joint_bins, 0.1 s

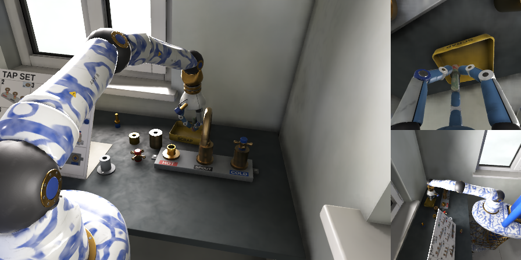R joints -21 71 -45 54 48 61 -70, 718 25 64, 15 -2 -99, 60 79 8, 15, tips 0 -16 146, 12 7 146, -14 8 146. Torso joints 559. Base. Camera -78 -299 564, 79 32 -52, 40 -91 6

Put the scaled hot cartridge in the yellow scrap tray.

128 130 130 129 129 124 128 1 128 126 130 131 130 130 126 129 130 128 128 128 128
